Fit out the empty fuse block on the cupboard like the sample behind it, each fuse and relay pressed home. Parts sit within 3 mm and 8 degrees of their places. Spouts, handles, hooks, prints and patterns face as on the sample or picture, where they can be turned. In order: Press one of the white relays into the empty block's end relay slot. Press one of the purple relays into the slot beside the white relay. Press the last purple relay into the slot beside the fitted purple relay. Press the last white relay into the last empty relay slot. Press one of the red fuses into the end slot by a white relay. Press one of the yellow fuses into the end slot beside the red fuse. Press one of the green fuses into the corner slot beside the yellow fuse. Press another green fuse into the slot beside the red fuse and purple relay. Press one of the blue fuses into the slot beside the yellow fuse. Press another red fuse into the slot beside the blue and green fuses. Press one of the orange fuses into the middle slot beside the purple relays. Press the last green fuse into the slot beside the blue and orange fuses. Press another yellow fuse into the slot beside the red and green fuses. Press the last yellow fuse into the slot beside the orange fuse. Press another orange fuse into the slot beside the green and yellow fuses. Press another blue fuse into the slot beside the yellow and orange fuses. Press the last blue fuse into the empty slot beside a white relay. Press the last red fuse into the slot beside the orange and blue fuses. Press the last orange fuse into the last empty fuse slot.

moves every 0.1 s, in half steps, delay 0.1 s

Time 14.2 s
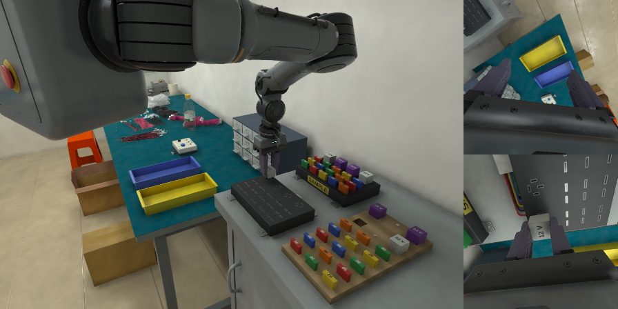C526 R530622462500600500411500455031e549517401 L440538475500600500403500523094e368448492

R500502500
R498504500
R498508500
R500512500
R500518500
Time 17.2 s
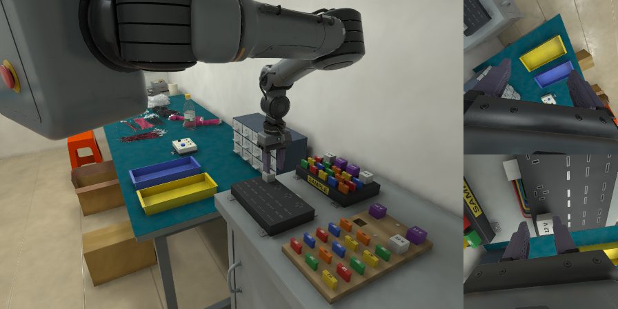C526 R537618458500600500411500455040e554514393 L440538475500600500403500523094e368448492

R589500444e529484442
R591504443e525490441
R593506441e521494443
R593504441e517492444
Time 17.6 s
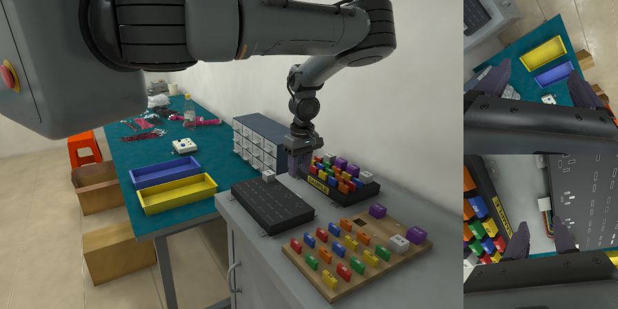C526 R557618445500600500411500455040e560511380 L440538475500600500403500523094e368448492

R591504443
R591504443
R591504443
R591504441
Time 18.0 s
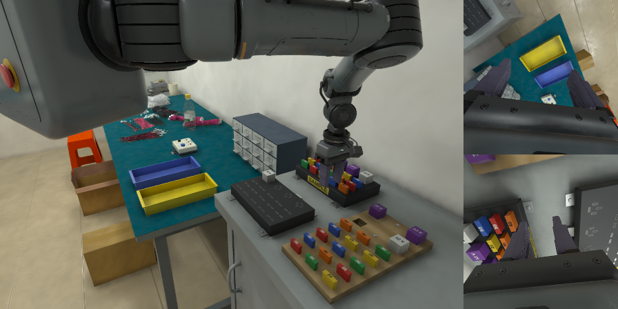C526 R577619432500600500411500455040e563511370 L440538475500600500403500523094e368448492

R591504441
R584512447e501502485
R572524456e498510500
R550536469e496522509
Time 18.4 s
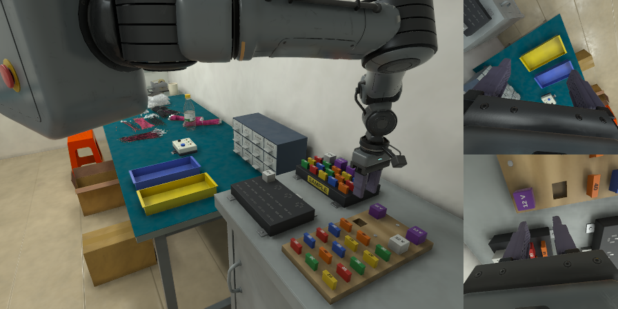C526 R596621420500600500411500455040e563512367 L440538475500600500403500523094e368448492

R525548486e491530514
R507546496e492528516
R500530500
R500516500
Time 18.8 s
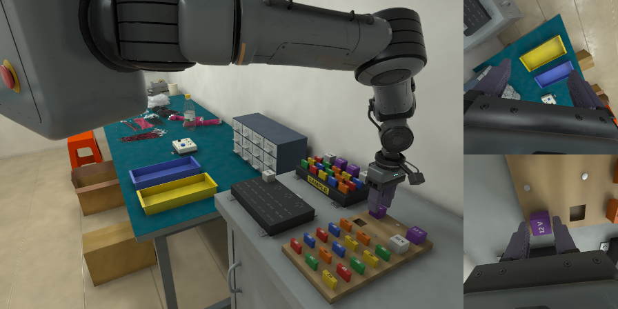C526 R601630417500600500411500455040e562518370 L440538475500600500403500523094e368448492

R500506500
hold
hold
hold
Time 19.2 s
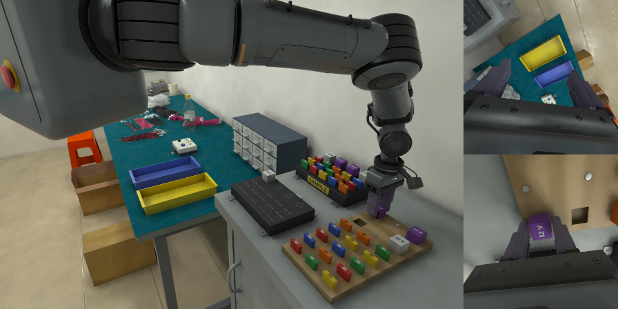C526 R601631417500600500411500455040e562518371 L440538475500600500403500523094e368448492

R500500500500500500460
hold
hold
hold
hold
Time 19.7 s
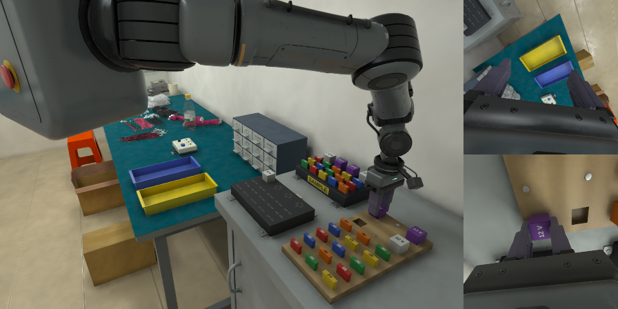C526 R602631417500600500411500455031e562518371 L440538475500600500403500523094e368448492

hold
R500494500
R500482500
R497462503
R487440507
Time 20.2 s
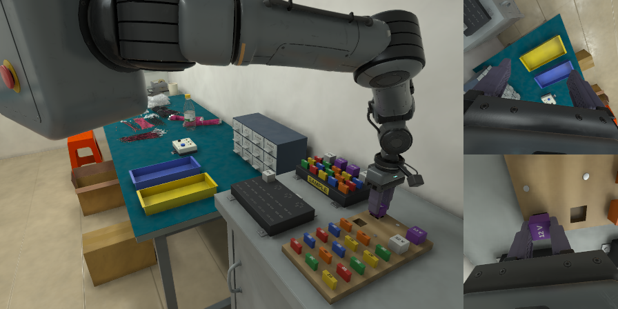C526 R601627417500600500411500455031e563516369 L440538475500600500403500523094e368448492

R467436516
R441448529
R419468540500500502500
R410484546e500488510
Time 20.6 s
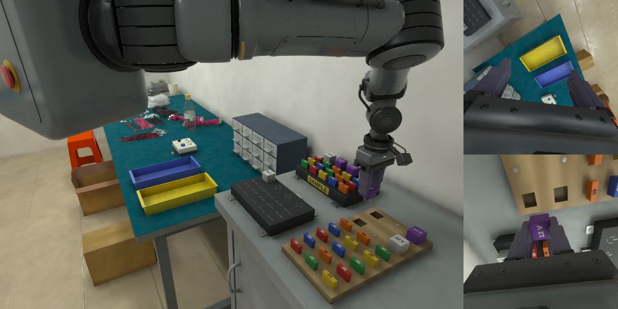C526 R589616423500600500411500455031e564509364 L440538475500600500403500523094e368448492

R406494547e499492523
R404496548e496498526
R404496546e495504532
R405496550e491500541
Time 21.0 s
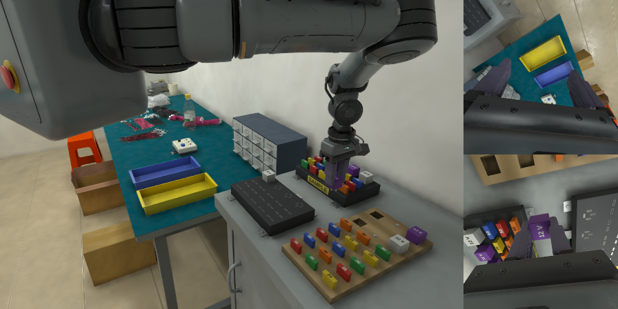C526 R568614434500600500410500455031e563508370 L440538475500600500403500523094e368448492

R404496548 Le500500500
R405494550
R407502543
R412506546e480508560
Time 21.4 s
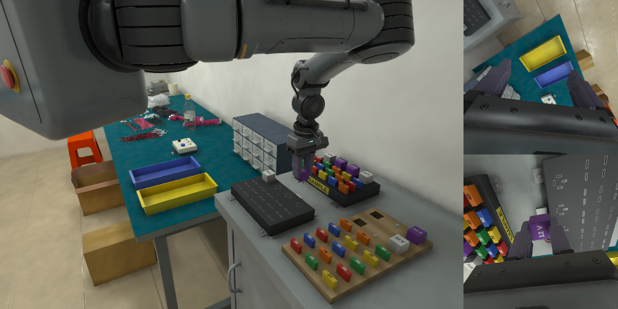C526 R547614444500600500410500455031e560510380 L440538475500600500403500523094e368448492

R428522536
R454534523
R478536509
R493526504
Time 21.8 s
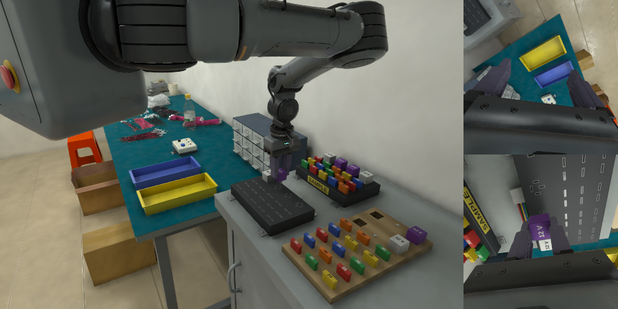C526 R536620449500600500410500455031e556514389 L440538475500600500403500523094e368448492

R500516502
hold
hold
hold
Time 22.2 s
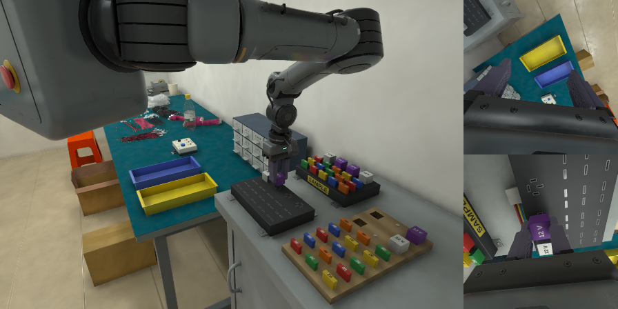C526 R536622450500600500411500455031e556516389 L440538475500600500403500523094e368448492

R500502500
R500504500
R500508500
R500510500
R500518500
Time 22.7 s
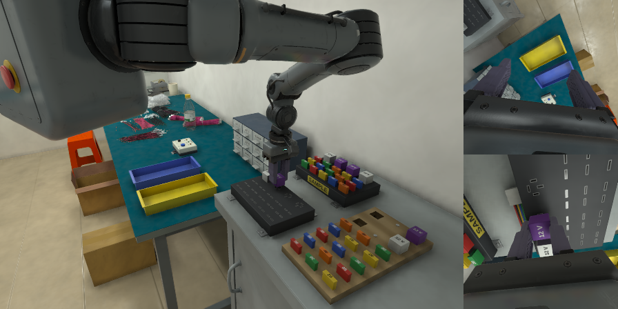C526 R536624450500600500411500455031e556517390 L440538475500600500403500523094e368448492

R500524500
R500524500
R500524500
R500522500
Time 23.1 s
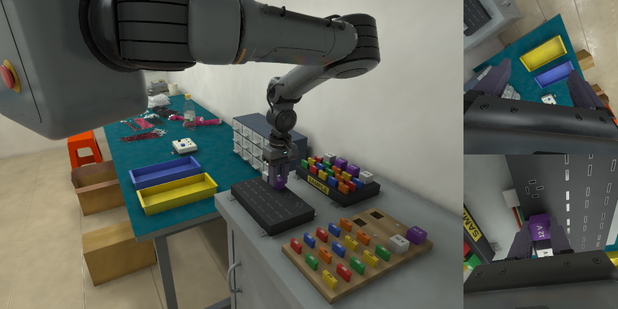C526 R536626450500600500411499455031e555518390 L440538475500600500403500523094e368448492

R500516500
R500508500
R500500500
R500498500
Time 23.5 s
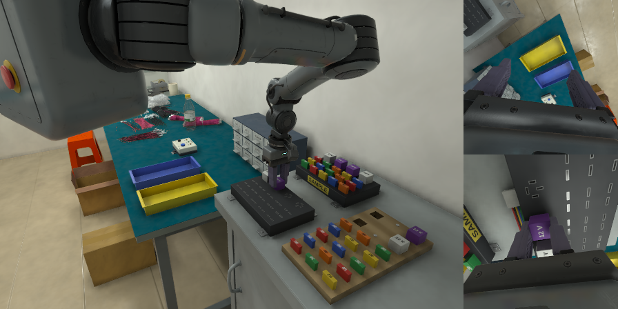C526 R536626450500600500411500455031e555518390 L440538475500600500403500523094e368448492

hold
hold
hold
R500498500500500500510
R500498500500500500509
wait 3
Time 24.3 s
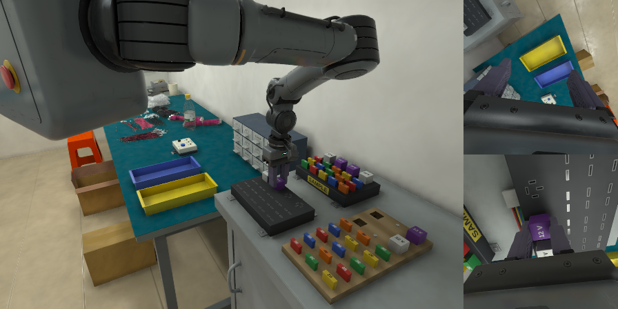C526 R536626450500600500411500455031e555518390 L440538475500600500403500523094e368448492

hold
R500494500
R500484500
R505472497
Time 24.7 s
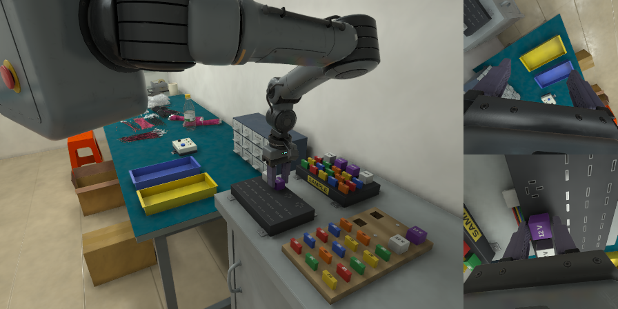C526 R536625450500600500411500455040e555517390 L440538475500600500403500523094e368448492

R514464490
R531464476e517470469
R554476460e522472454
R571490446
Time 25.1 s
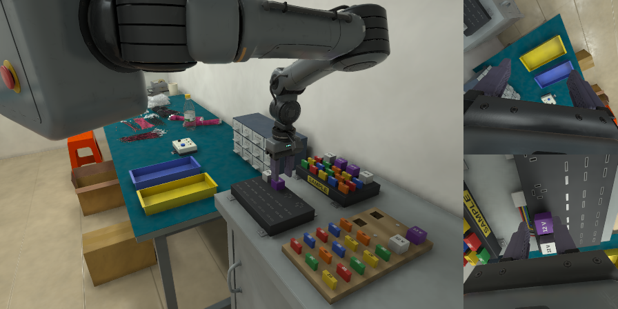C526 R541618446500600500411500455040e559512383 L440538475500600500403500523094e368448491

R578498440
R580502440
R580504440
R580504440e510488446
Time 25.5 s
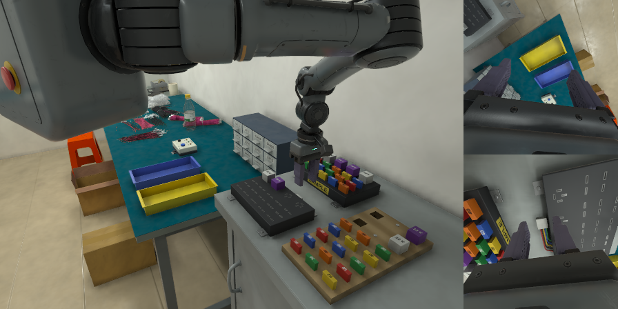C526 R558617433500600500411500455040e563511368 L440538475500600500403500523094e368448491

R581502442
R583502441
R580504440
R580502440
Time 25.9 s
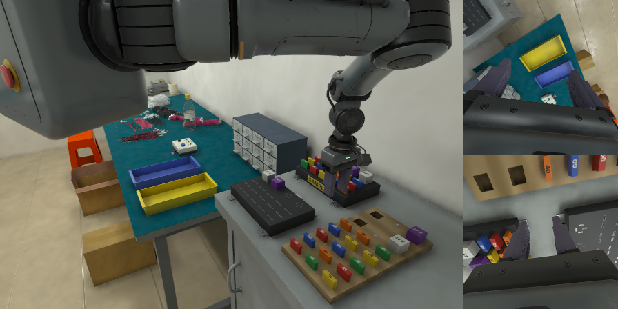C526 R576618420500600500411500455040e564509358 L440538475500600500403500523094e368448492

R580502440
R580504440e500498475
R580504440e498494482
R581504442
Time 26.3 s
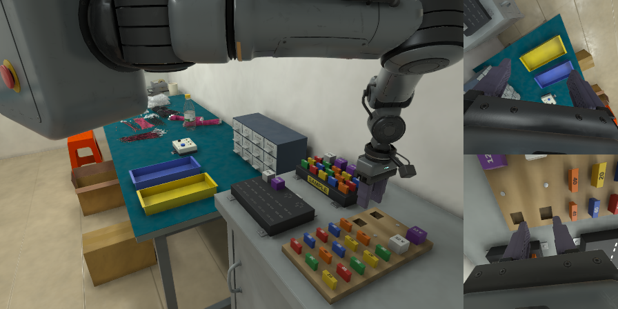C526 R594619406499600500411499455040e565509352 L440538475500600500403500523094e368448492

R580506440
R569514446
R556526460
R535540475
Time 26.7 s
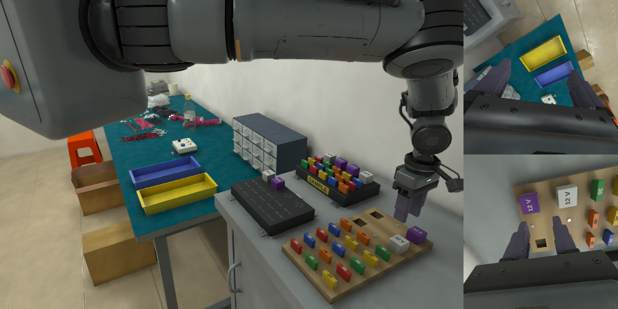C526 R611621394500600500411500455040e564512353 L440538475500600500403500523094e368448492

R516546488
R503540497
R500526502
R500514500
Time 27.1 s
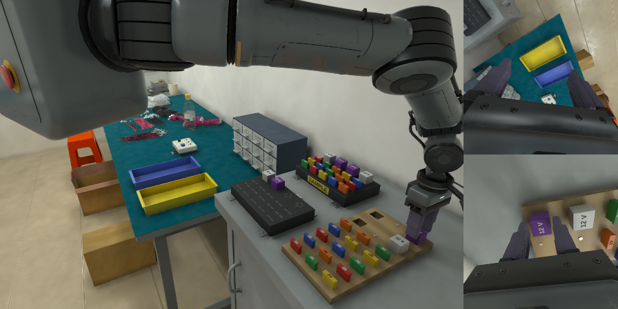C526 R614630392500600500411499455040e564518357 L440538475500600500403500523094e368448492

hold
hold
hold
R500500502500500500460
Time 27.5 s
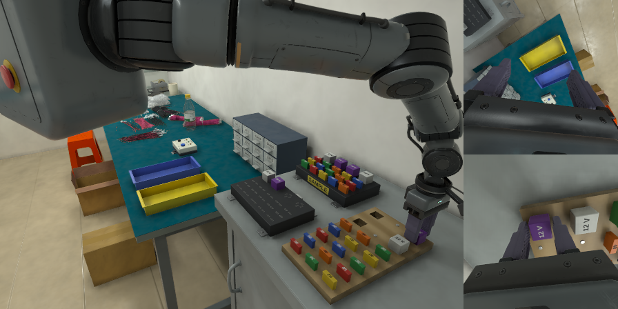C526 R614631392500600500411500455040e564518357 L440538475500600500403500523094e368448492

hold
hold
hold
hold
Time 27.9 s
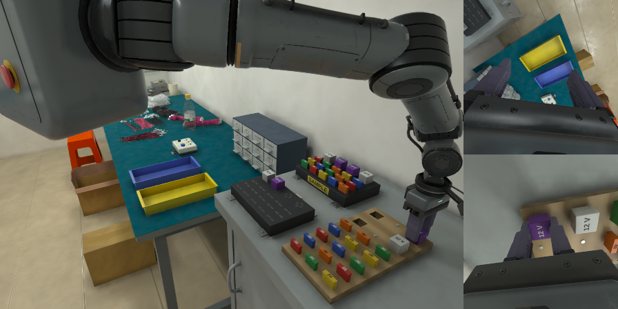C526 R614631392500600500411500455031e563518357 L440538475500600500403500523094e368448492

hold
R500492500
R500480500
R497462503
R487444507
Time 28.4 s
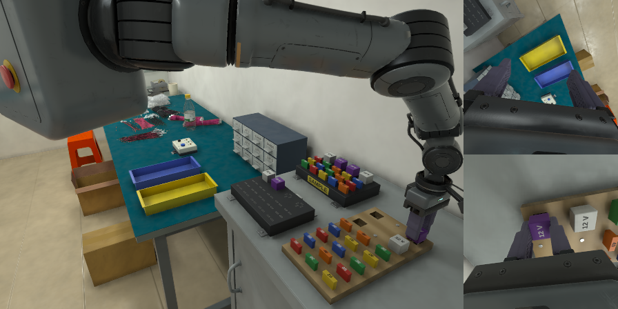C526 R614628392500600500411500455031e564515355 L440538475500600500403500523094e368448492

R470438520
R444450534
R425468547
R415484555
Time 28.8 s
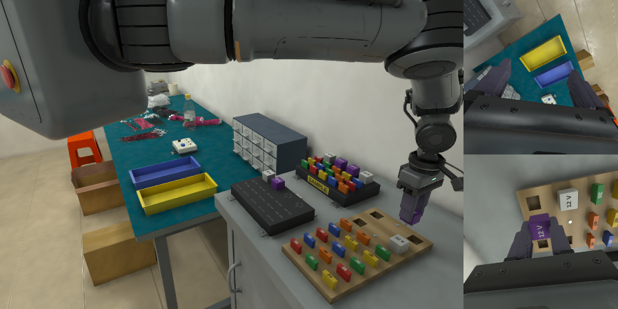C526 R605616398500600500411500455031e564509348 L440538475500600500403500523094e368448492

R411494558
R409498557
R411496556
R411496558
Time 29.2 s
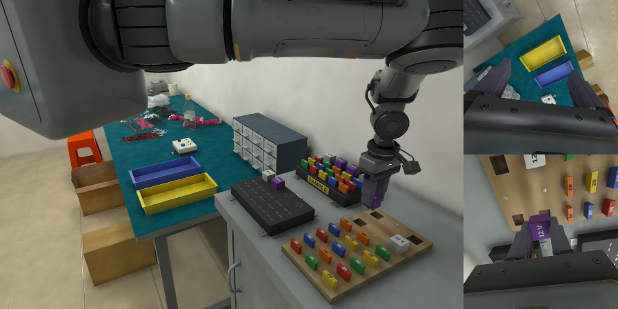C526 R585615410500600500411500455031e565509350 L440538475500600500403500523094e368448492

R411496556e501502537
R409496559e499498548
R411496558e498502550
R411498556e495508557
